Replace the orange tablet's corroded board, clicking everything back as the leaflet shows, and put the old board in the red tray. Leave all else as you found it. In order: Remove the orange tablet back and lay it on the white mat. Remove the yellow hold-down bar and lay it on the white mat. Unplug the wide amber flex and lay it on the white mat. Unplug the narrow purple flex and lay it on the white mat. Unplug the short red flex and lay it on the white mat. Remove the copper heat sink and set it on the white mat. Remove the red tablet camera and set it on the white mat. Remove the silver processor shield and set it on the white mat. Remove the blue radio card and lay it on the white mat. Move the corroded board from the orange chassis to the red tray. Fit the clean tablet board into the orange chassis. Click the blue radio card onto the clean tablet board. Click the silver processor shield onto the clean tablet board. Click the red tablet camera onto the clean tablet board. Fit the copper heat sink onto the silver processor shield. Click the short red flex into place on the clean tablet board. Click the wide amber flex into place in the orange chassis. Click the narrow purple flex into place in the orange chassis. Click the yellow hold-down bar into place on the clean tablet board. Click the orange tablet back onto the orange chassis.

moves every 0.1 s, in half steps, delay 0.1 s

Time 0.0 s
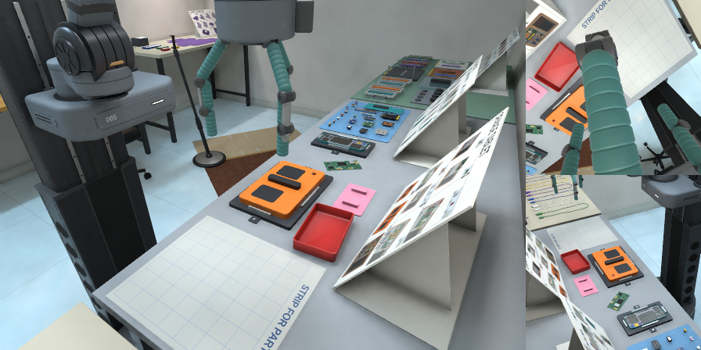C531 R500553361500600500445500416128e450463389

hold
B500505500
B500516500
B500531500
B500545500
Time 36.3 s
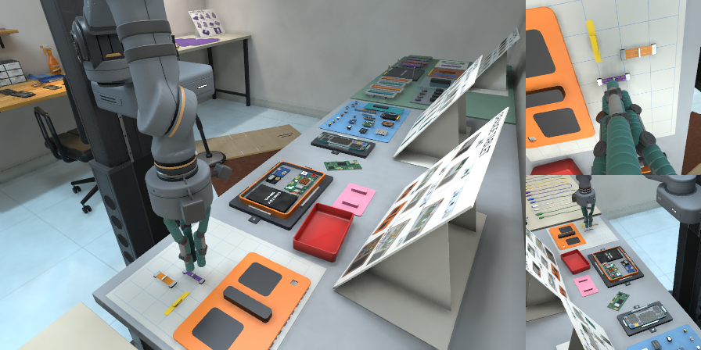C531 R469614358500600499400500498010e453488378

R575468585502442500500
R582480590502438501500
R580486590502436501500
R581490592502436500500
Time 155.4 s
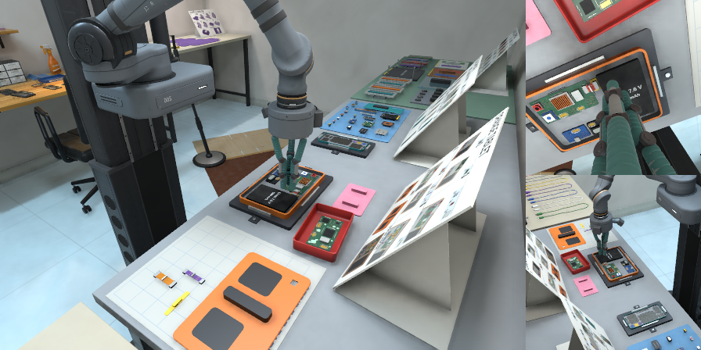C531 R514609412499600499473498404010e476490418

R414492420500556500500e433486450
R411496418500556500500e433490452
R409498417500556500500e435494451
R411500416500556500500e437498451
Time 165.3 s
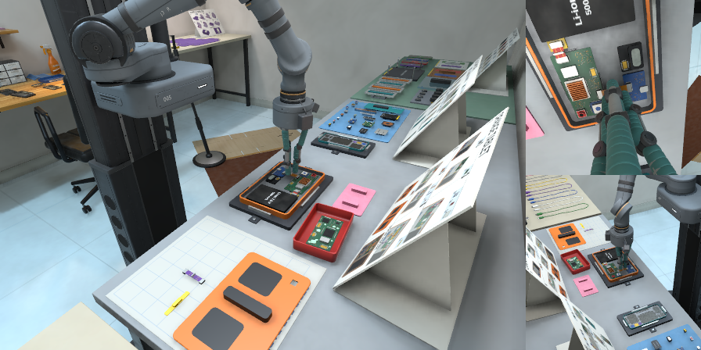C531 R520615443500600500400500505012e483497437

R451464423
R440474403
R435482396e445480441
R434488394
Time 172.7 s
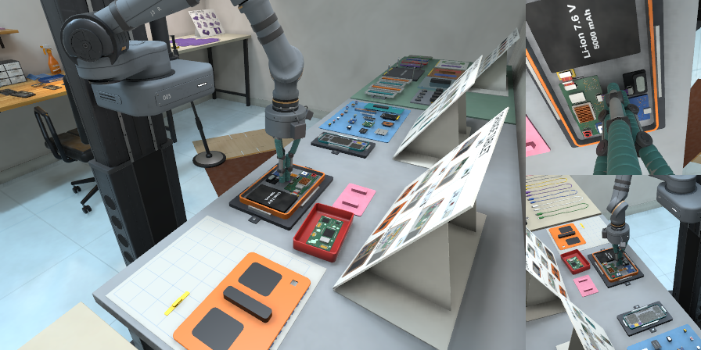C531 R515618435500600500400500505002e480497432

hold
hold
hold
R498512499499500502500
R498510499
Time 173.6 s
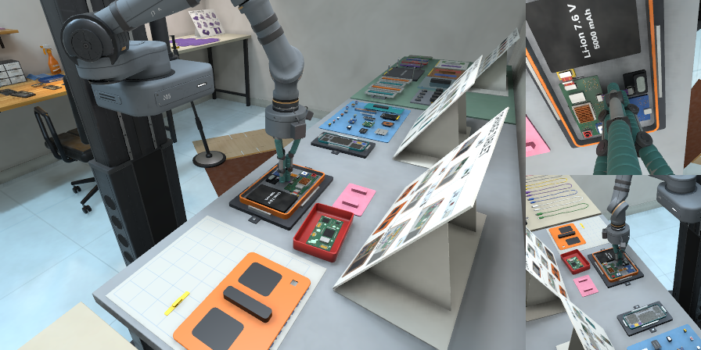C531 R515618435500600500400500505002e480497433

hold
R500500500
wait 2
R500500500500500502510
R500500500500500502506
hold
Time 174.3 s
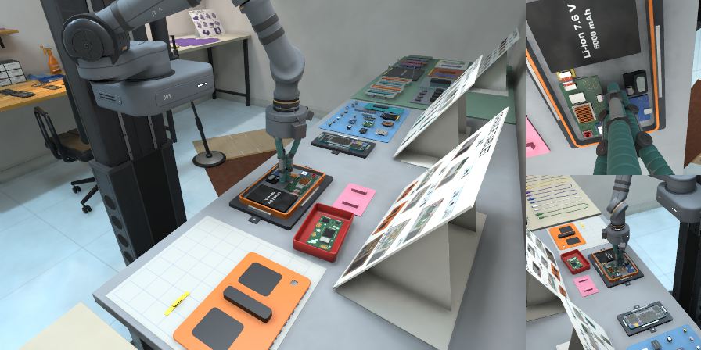C531 R515618435499600500400499505005e481497433

hold
hold
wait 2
R500500500
R500490500
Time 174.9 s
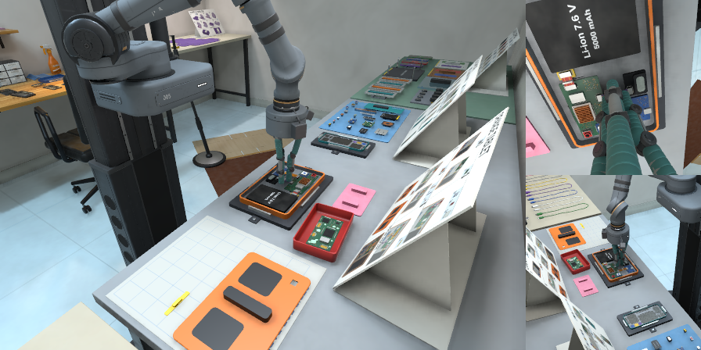C531 R515618435499600500400499505012e481497433

R500474498
R487462480500496500500
R467458448500492500500
R449464415500488500500
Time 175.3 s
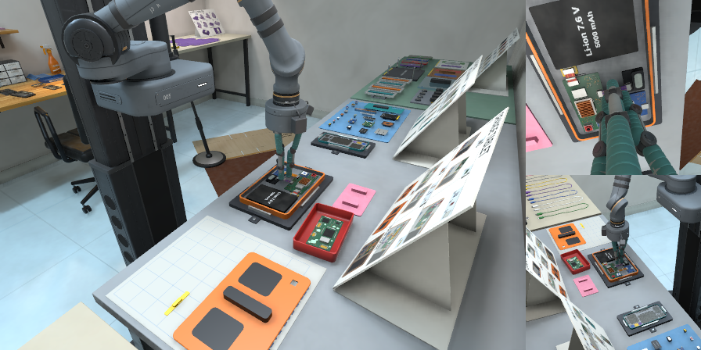C531 R514613434499600500400499504012e478493432

R439474397500484500500
R434484392500482500500
R434490392500482500500
R433492390500484502500e446494437
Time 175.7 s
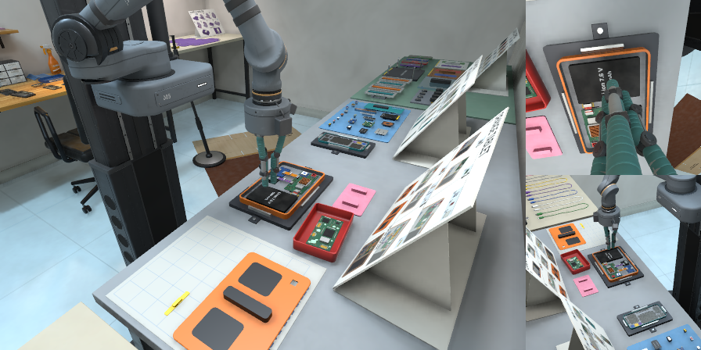C531 R502607413500600500400500493012e467486419

R433496390500484502500
R431498389498482500500
R433502390498482500500
R433504390498482500500
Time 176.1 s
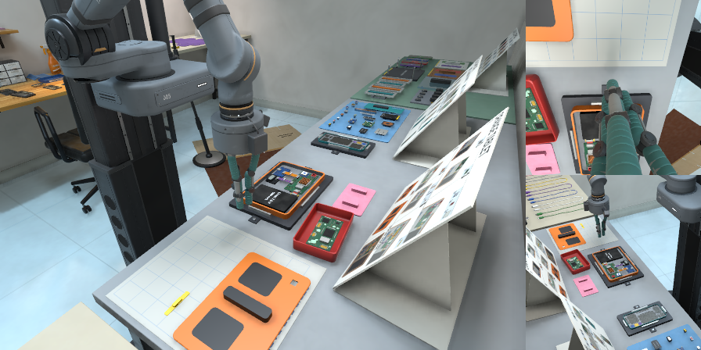C531 R487606390500600500402500480012e456485405

R433508388500482500500
R431512389500482500500
R434514392498482500500
R437520396498482500500e456536443
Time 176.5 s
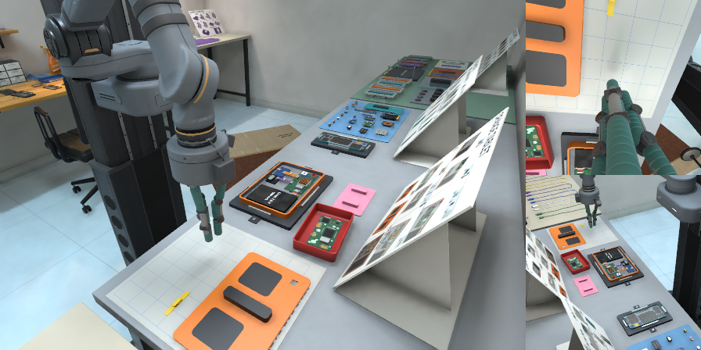C531 R473608366500600501406501467012e446488391

R443528404498484500500
R454532426498488500500
R473532455
R491524478
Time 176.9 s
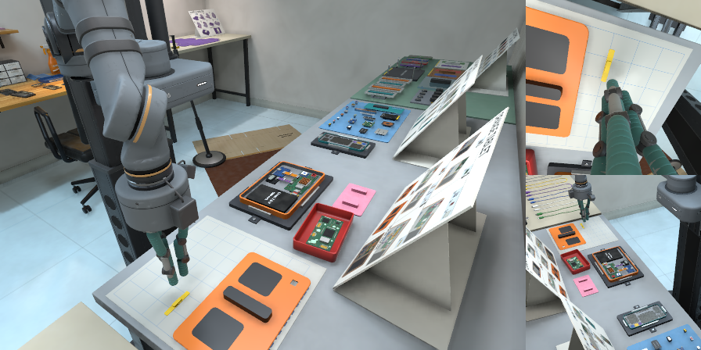C531 R461613346500600501410501457012e438496378

R499512494496498501500
hold
R500500502
hold
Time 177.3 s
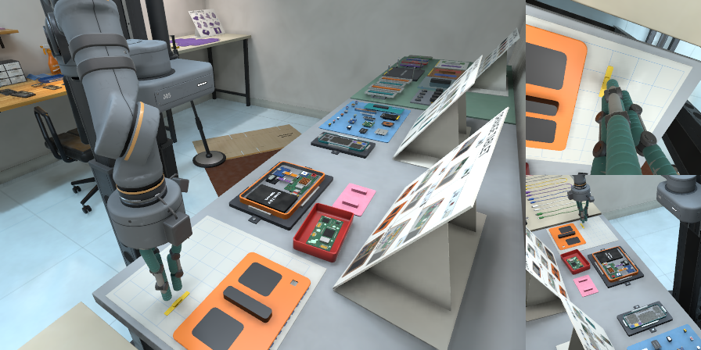C531 R459617343500600500411500455012e438499376

R502502500500500500521
R502508500
R502512500
R500514500
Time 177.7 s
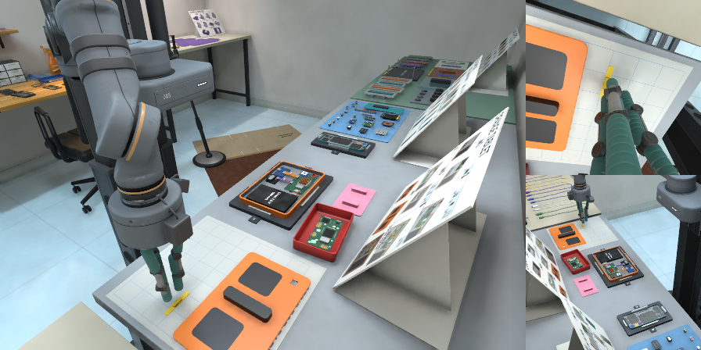C531 R459617343500600500411500455018e438499376

R500514500
R502514500
R502514500
R500514500
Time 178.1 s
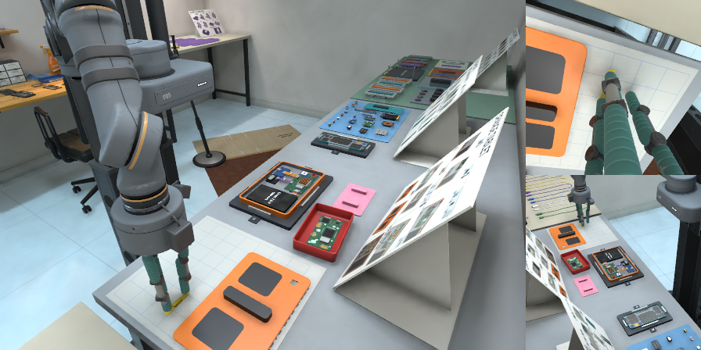C531 R460620343500600500411500455033e439501375

R500510500
hold
hold
R500500500
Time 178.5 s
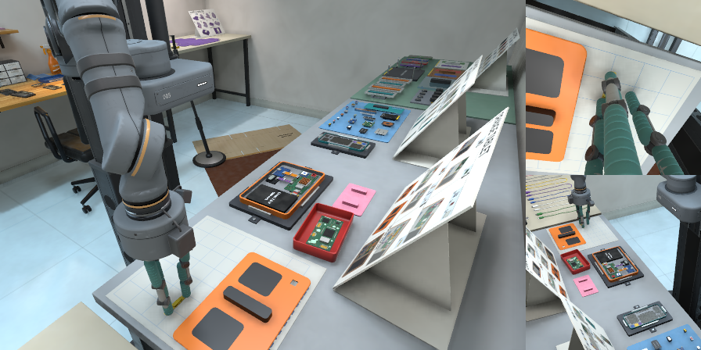C531 R460622343500600500411500455033e439503375

hold
R500500500500500500467
hold
hold
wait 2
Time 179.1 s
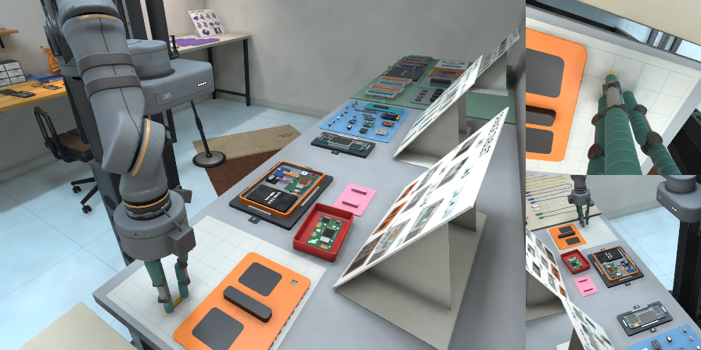C531 R460622343500600500411500455025e439503375

hold
hold
hold
R500498500
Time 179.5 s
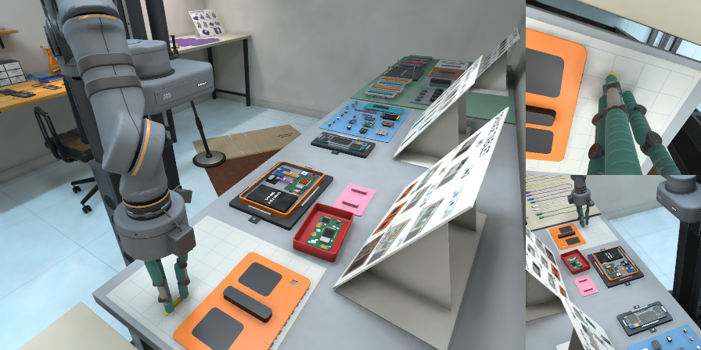C531 R460622343500600500411500455023e439503375

R500494500
R500484500
R500474500
R500476500
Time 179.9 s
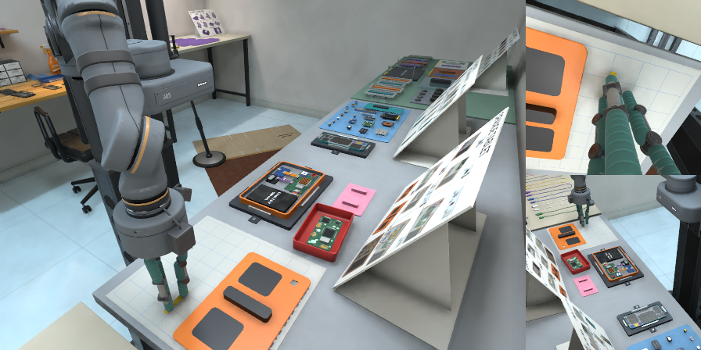C531 R460621343500600500411500455023e439502375

hold
hold
hold
hold
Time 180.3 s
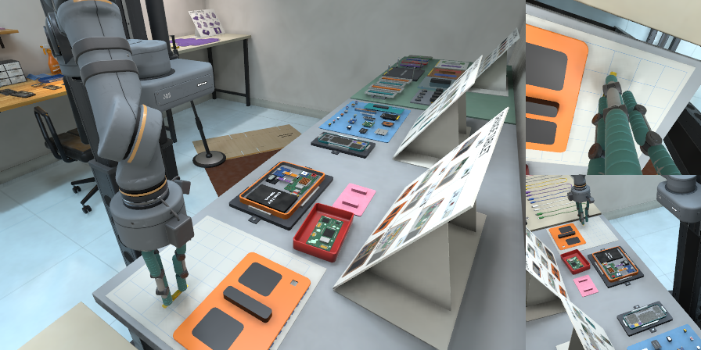C531 R460618343500600500411500455023e439499376

R504486509
R513472522
R532464548
R549464577
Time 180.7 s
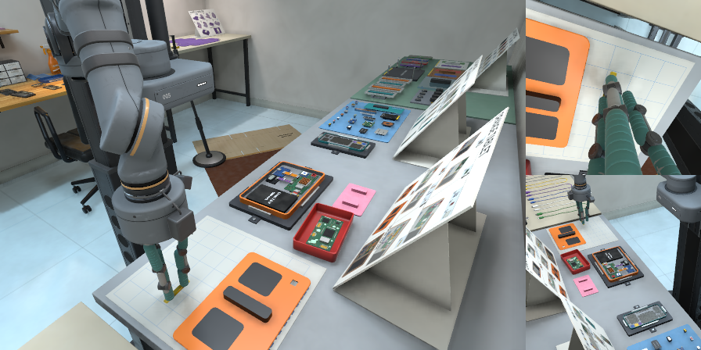C531 R461615345500600499411500455023e439497378

R564470598
R570478605
R571486611e546476565
R570490609e546488563
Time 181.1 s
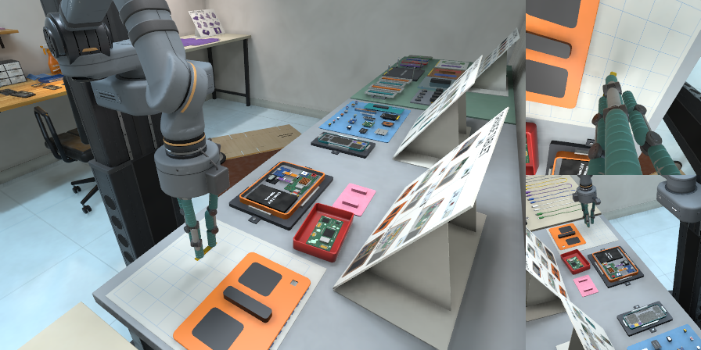C531 R473608364500600499411499455023e447488390

R571492611
R571494611
R573498610
R573502610
